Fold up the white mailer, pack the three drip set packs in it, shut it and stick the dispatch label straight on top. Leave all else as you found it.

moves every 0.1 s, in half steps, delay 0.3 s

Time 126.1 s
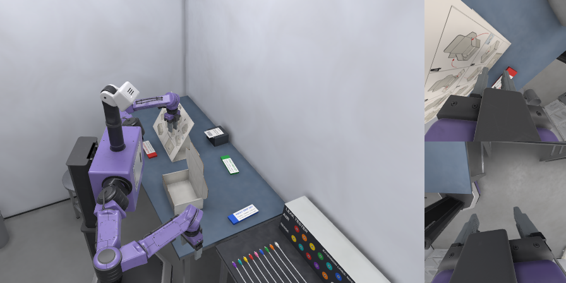C538 R487811455500600500565500424080e421756404 L450809667499600500437500422031e368771659

hold
hold
R531510542503502495500
R556518583508504488500
R583526623512506483500
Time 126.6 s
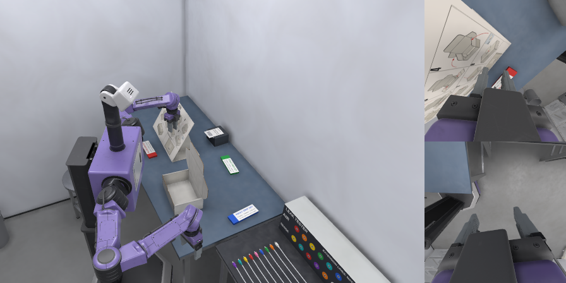C538 R487811455500600500565500424080e421756404 L449809667500600500437500422031e368771659

R597532640513506482500
R603532648515506480500e628470561
R601534649515506480500e626480571
R601532649517506479500e620492580
R601530649517506479500e614502585
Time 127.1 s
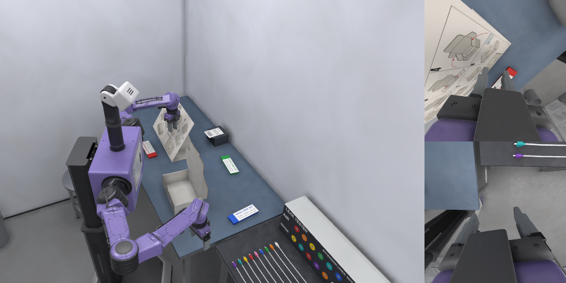C538 R498815471507600504563499422080e434751408 L449809667500600500437500422031e368771659

R603530651517506479500
R603532651517506479500
R601532652517506479500
R600532651518506478500e583526613
R601530649518506478500e574534618
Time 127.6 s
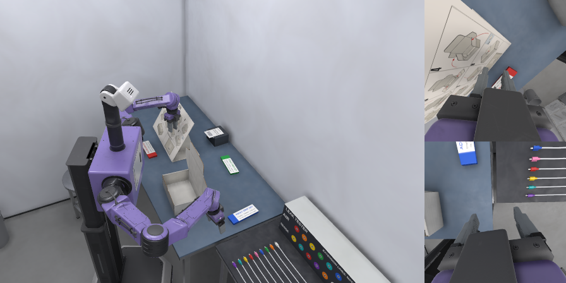C538 R517821498519597513560499420080e457749423 L449809667500600500437500422031e368771659

R602532647518506478500e564544618
R603540643517506479500e557554626
R604552634515506480500
R601580611
R593598584
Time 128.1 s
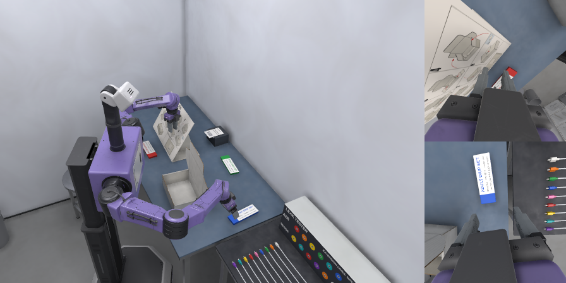C538 R536827525531593521557500418080e473753444 L449809667500600500437500422031e368771659

R567584552
R540554527
hold
hold
R502502499
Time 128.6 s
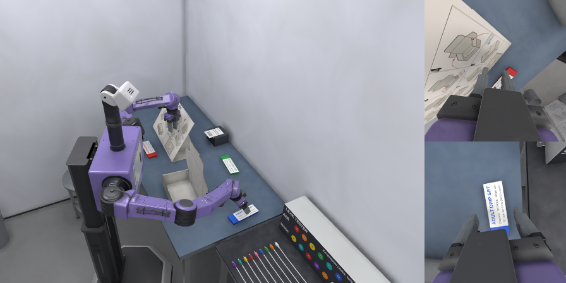C538 R553841543538589525555500416080e480765467 L449809668500600500437500422031e368771659

hold
R502506499
R502528499502502499500e497520502
R500552497502502499497e497534512
R499574498e494546518
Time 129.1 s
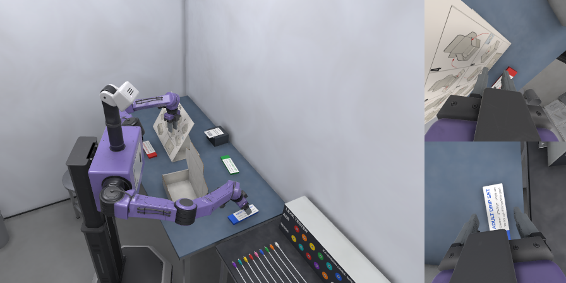C538 R554843544539589525555500416080e480768471 L449809667500600500437500422031e368771659

R499582498500502500500e492548525
R499564498
R499540498
hold
hold
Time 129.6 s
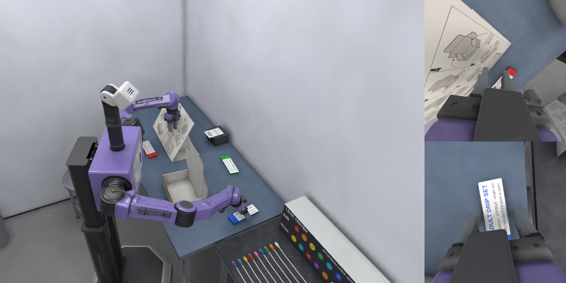C538 R554853544539588525554500416077e479773473 L449809667500600500437500422031e368771659

hold
R500500500500500500497
hold
R500500500500500500497
hold
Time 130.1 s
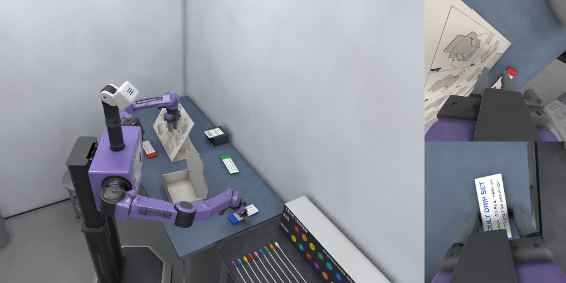C538 R554857544539588525554500416076e478776474 L449809667500600500437500422031e368771659

R500500500500500500497
hold
R500500500500500500497
hold
R500500500500500500497
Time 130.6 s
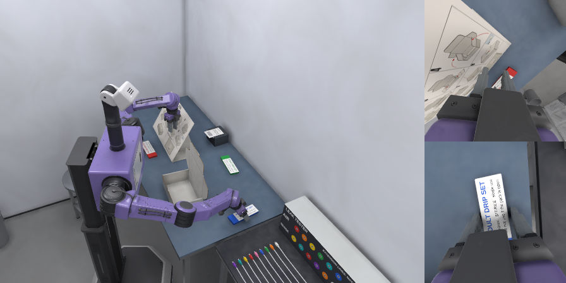C538 R554857544539589525554500416068e478776474 L449809667500600500437500422031e368771659

hold
R500500500500500500497
hold
R500500500500500500497
hold
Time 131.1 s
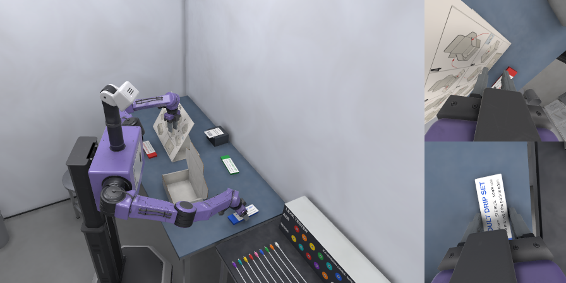C538 R554857544539589525554500416059e478776474 L449809667500600500437500422031e368771659

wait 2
R485452494500500500497
R471406490e508436440
R449366481e507408413
R429358478500498500500e499402406
R400376475500482500500e487414390
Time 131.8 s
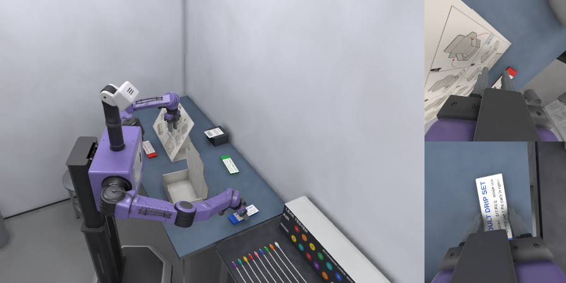C538 R554856544539589525554500416057e478775474 L449809667500600500437500422031e368771659

R374402473500466500500e474432388
R349436472500452500500e464458381
R334460471500444500500e456474384
R325476470500442500500e453484397
R323486470498440501500e450490402
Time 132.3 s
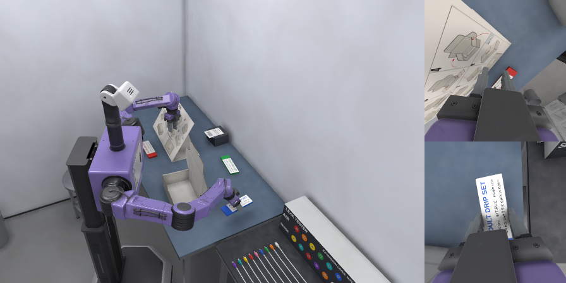C538 R541833540538588527558500419056e478759457 L449809667500600500437500422031e368771659

R323490467500438503500e446496410
R328492463500434503500e442498411
R351494458501426502500e440504418 Le497498500
R380496452500420500500e441506427
R423502449500416500500e451514445 Le497496500
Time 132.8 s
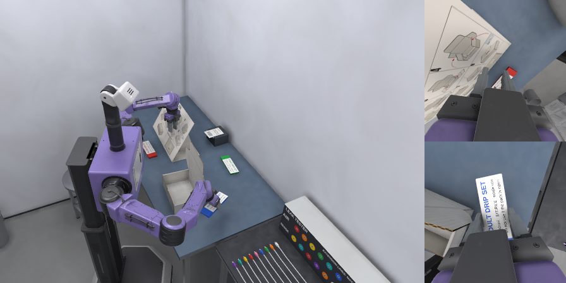C538 R510828535527588539583499444056e470756437 L449809667500600500437500422031e368771659

R455504454500414500500e467518462
R473506483501418502500
R475508520501424502500
R465508569501442502500
R453508611500462500500e571508592
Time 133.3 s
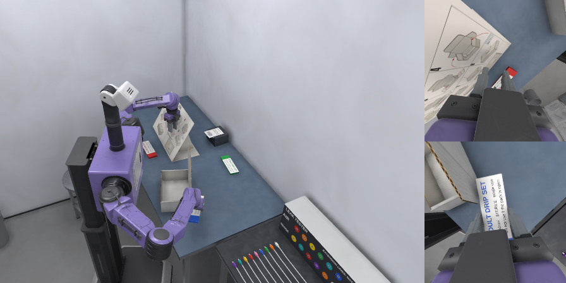C538 R489828526505589546600499490056e460757424 L449809667500600500437500422031e368770659

R446506640500476500500e578504614
R441506654500486500500e576504631
R441506660500488500500e569504644
R439506661500490500500e558506650
R439506661500490500500e546510658
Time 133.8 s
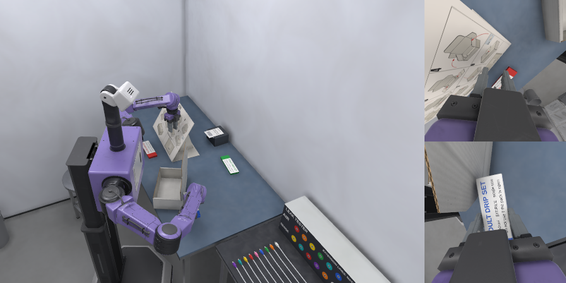C538 R483829537488588545596500526056e468759434 L449809667500600500437500422031e368770659

R441504654502490499500e533510653
R455502617
hold
hold
hold
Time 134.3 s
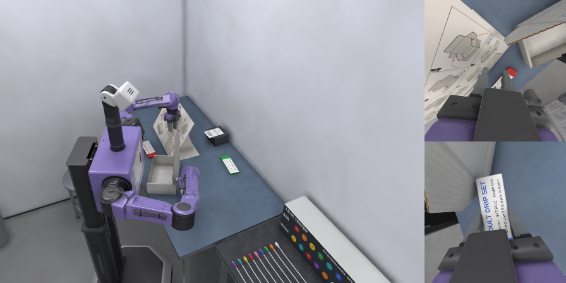C538 R472831567484589543594501534056e479760462 L449809667500600500437500422031e368770659

R498500501
R500500500501500502500
hold
hold
hold
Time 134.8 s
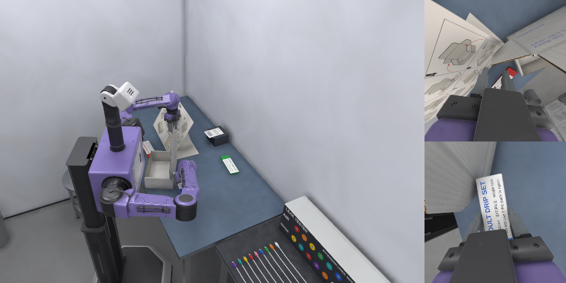C538 R469831576484589544593500536056e480761470 L449809667500600500437500422031e368771659

R515496465
R526494430
R536490397e484492400
R533490381500502500500e475494382
R521486376500512500500e466490377
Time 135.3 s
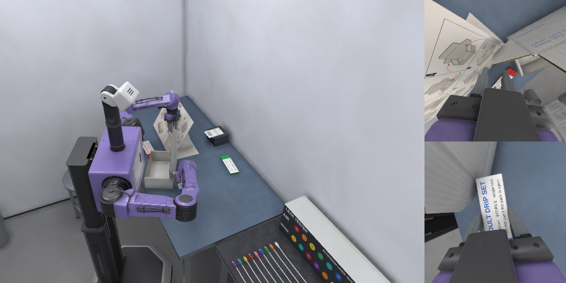C538 R469831575483588544593500536056e480761470 L449809667500600500437500422031e368771659

R508486376500524500500e455484372
R493484375500536500500e443472371
R481484377500542500500e432476373
R473482376498544501500e420478374
R471482383498544501500
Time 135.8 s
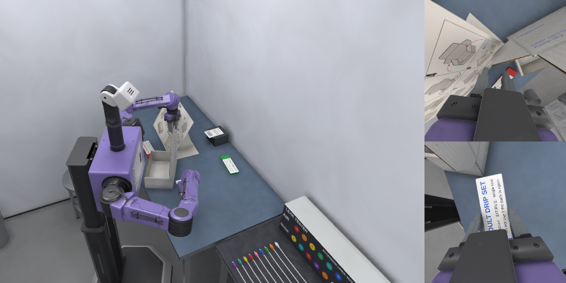C538 R474829555485588545595500532056e476759449 L449809667500600500437500422031e368770659

R479488412498532501500
R486492447
hold
hold
hold
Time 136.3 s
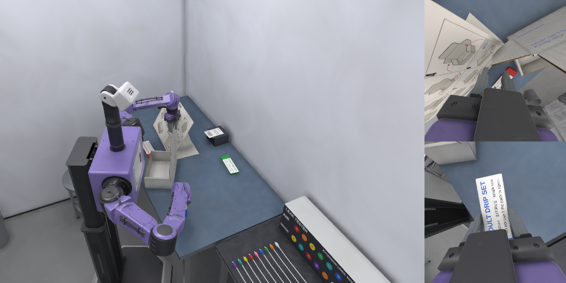C538 R470826533497588547600500505056e462755426 L449809667500600500437500422031e368770659

hold
hold
hold
B496500504
B486500515
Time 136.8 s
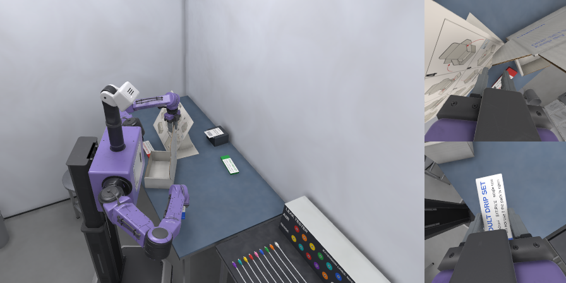C538 R470825530499588547600500502056e459755424 L449809667500600500437500422031e368770659

B471499532
R492496503 L488498502 B456498547
B444497558
B437497564
L494498499 B436497567
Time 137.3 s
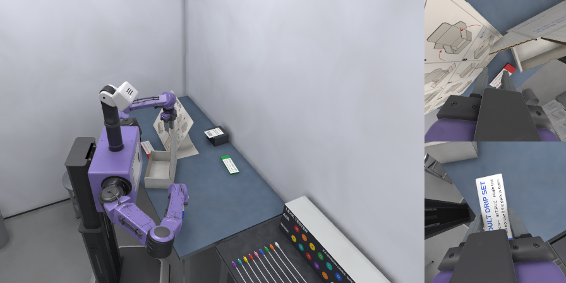C538 R466826533496588547600501507056e459755427 L440809670499600500440499420031e357770658

B440497564
B449498557
L504500499 B461498544
B476499527
hold
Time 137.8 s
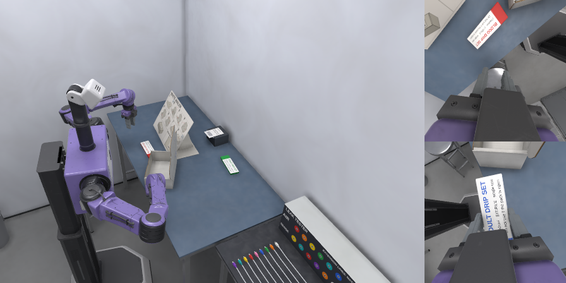C538 R434825547487588545596500528056e452755441 L378809674500600500459500409031e302771644

R509504498 L513500500
hold
hold
hold
hold
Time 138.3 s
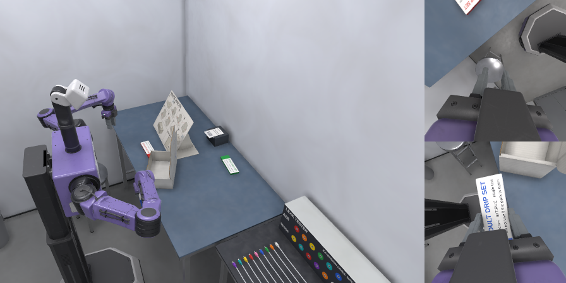C538 R422825549483588544593500536056e448755446 L356809671500600500467500406031e282771635

hold
R503500500500502500500
hold
L500500500
hold
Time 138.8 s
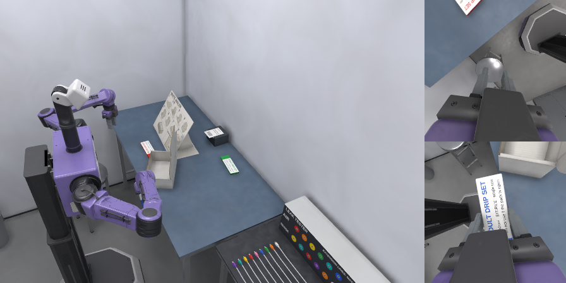C538 R422825549483588544593500536056e449755446 L355809671500600500467500405031e282770636

hold
hold
L542510489500496497503
L585522478499490496504
L624532470498486491500
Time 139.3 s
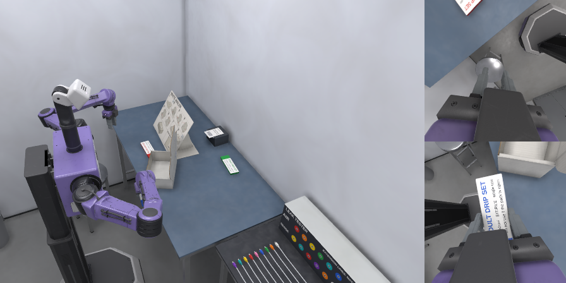C538 R422825549483588544593500536056e449755446 L356809671500600500467500405031e282770636

L642536466498484491500
L648538464497482490500
L649538463498482488505
L649538463498482488500
L649536463498482488500
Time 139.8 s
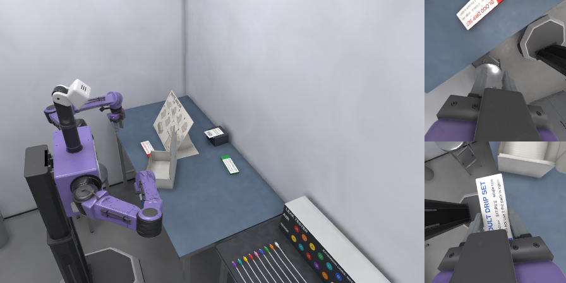C538 R422825549483588544593500536056e449755446 L370812668502600499473500404035e289769644

L648536464498482488500
L648538464498482488504
L649538463498482488500
L649538463498482488500
L646540465498484488500
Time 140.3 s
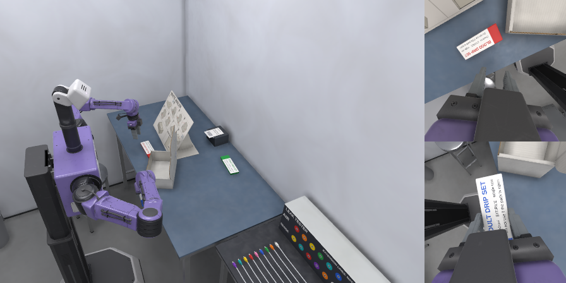C538 R422825549483588544593500536056e449755446 L397819661508600499484500401040e309763658

L637546467500484490500
L611558473
L579570480501492494500
L550580489
L529584495500498497497
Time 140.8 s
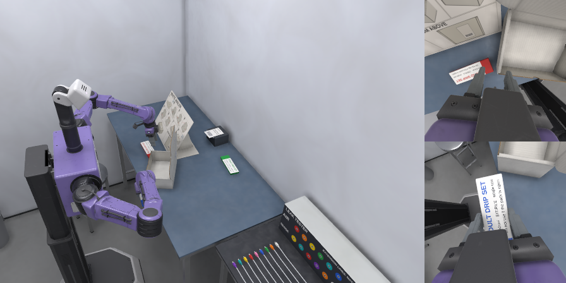C538 R422825549483588544593500536056e449755446 L424827655514599499494500400044e334756664

L519586498500500497500
Re500500500 L516588500500500497497e535528495
L514588502
L513584500
L509560498
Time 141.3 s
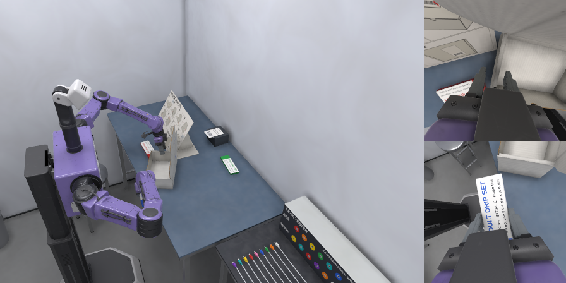C538 R422825549483588544593500536056e449755446 L435841652516599499498500400041e348757664

L504536499
hold
hold
hold
L500500500500500500497
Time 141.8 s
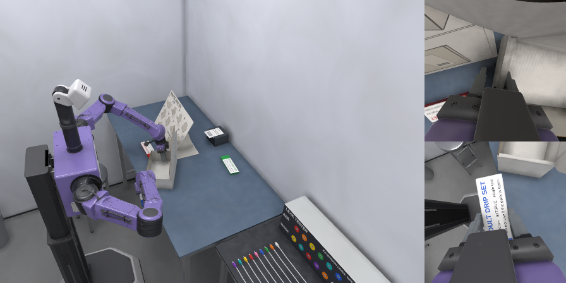C538 R422825550483588544593500536056e449755446 L437855652517599499498500400038e354761662

hold
L500500500500500500497
hold
L500500500500500500497
hold
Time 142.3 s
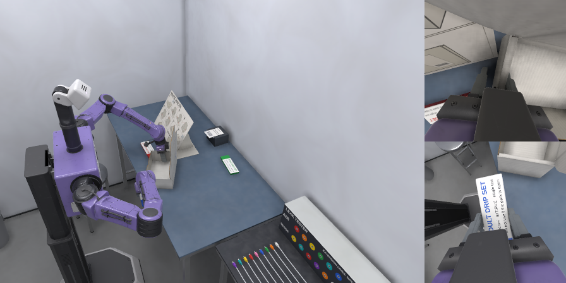C538 R422825549483588544593500536056e449755446 L437855652517598500498500400035e354762662

L500500500500500500497
hold
L500498500500500500497
hold
L500498500500500500497
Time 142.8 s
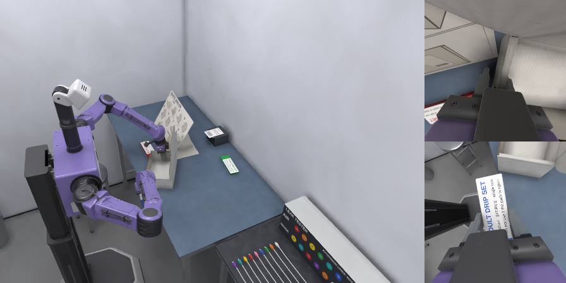C538 R422825549483588544593500536056e449755446 L437855652517598500498500400026e354762662

hold
L500500500500500500497
hold
L500500500500500500497
hold
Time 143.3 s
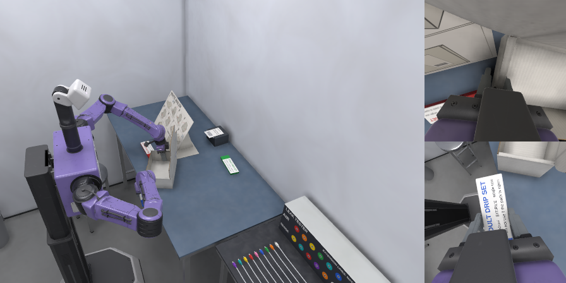C538 R422825549483588544593500536056e449755446 L437855652517598500498500400020e354762662

L500500500500500500497
hold
hold
hold
L503500495500498500500
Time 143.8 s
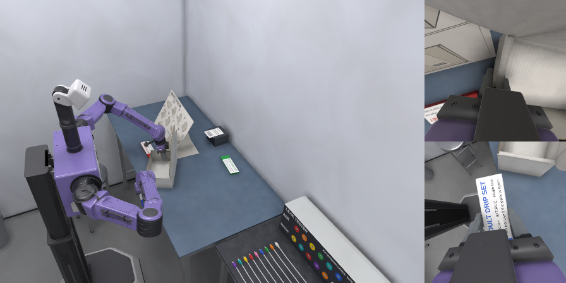C538 R422825549483588544593500536056e449755446 L437855652517599499498500400014e354762662

L508500488
L514498479500494500500
L519498469500492500500
L524498460500490500500
L530498451500488500500
L535500439500486500500e543502486
L539500428500482500500e556502481
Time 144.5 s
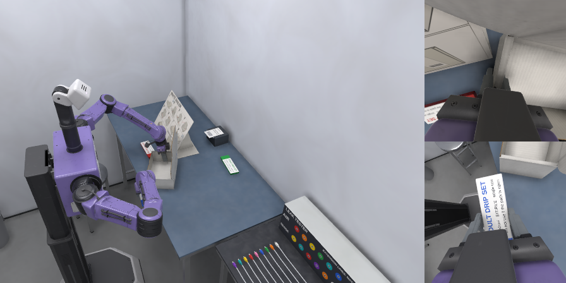C538 R422825550483588544593500536056e449755446 L439855650517599500500500400014e356761662

L546500417500480500500e563504476
L550500409500478500500e575500469
L554500404500476500500e580500462
L557500401500476500500e579500458
L554498404500476500500e576502455
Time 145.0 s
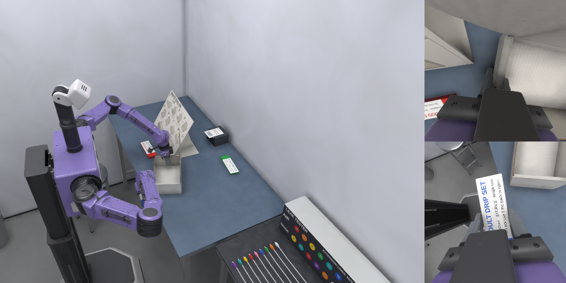C538 R422825550483588544593500536056e449755446 L445855639517599502509500400014e365761659

L552498408500478500500
L545500415500480500500
L540500425500482500500
L533500438500486500500
L525500452500490500500
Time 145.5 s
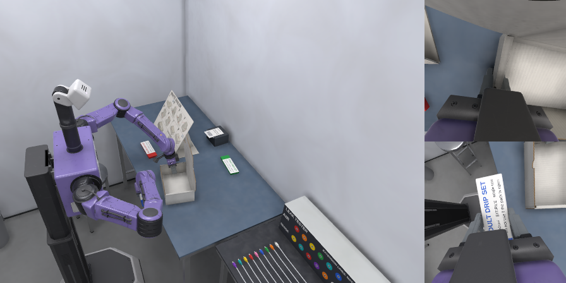C538 R422825549483588544593500536056e449755446 L455855621516599504525500403014e380762651

L520500464500492500500
L516500472499494498500
L511500481e510506490
Le506508495
hold
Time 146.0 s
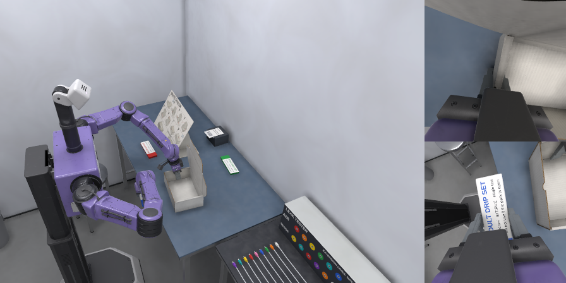C538 R422825549483588544593500536056e449755446 L462855610516599506534500406014e389761644

L500498497500500500500
hold
hold
L500500500500500500524
hold
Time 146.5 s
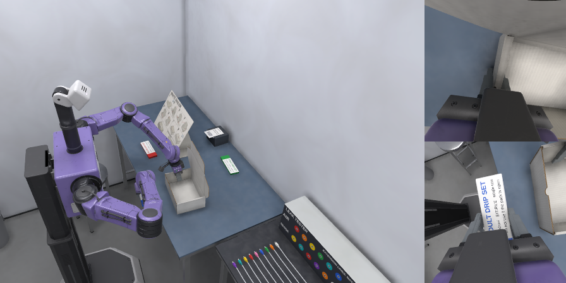C538 R422825549483588544593500536056e449755446 L463855607516599506535500406014e390762643

hold
hold
L500498500500500500504
L500494500
L500482500
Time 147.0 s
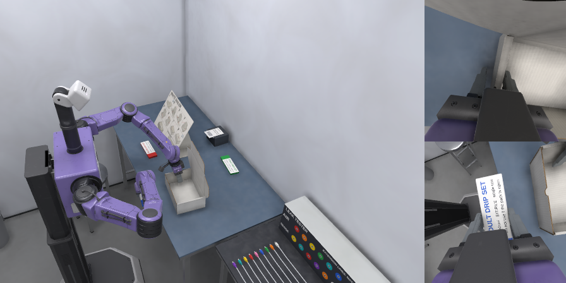C538 R422825549483588544593500536056e449755446 L463855607516599506535500406038e390762642

L493452498
L488420497
L482394494e472442522
R504500502 L478382492e469440522
R532502515 L478378492e468442521
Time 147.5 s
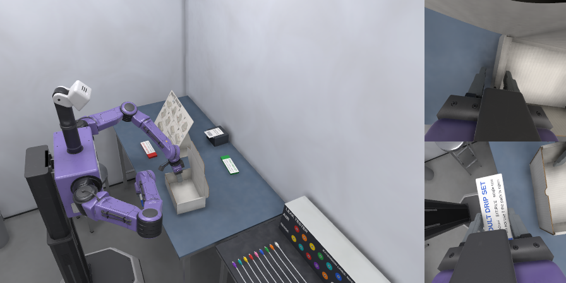C538 R422825549483588544593500536056e449755446 L463853607516599506535500407042e390761643

R566504532 L475378494500502500504e467442519
R595506545 L461388506500508503500e453442525
R610508551 L442402521499516506507e436452536
R614508553 L417426543499528508500e412470550
R615508554 L395448561500536510507e392492560
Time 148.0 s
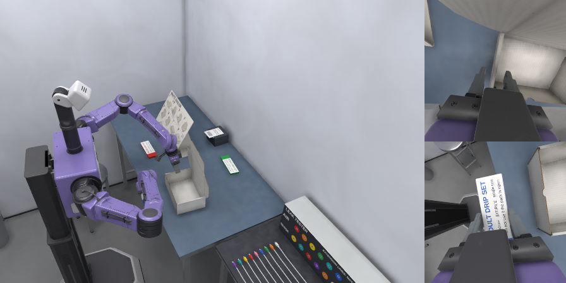C538 R425826551483588544593500536056e449755447 L459832606517598506535500406046e385750647

R615506554 L379464573500544513500e376508563
R616508556 L371474579500548513506
R615510557 L370478581500548513500
R613512558e515522570 L371478582500550513507
R611516560e513526577 L370478581500550516500
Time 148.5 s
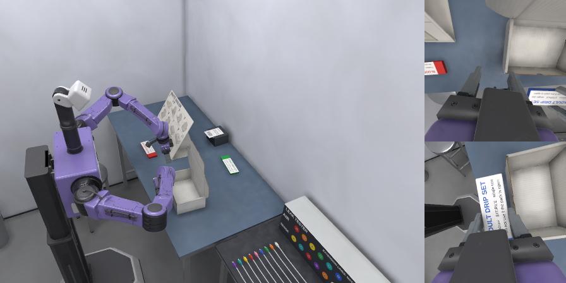C538 R446827561483588543593501536056e452757455 L445818613514599504520501402060e369744656

R604516560e510532579 L370478583500550516507
R577514546 L368478582500550516500
L374480580500546513500
L405486558500536510500
L441492535
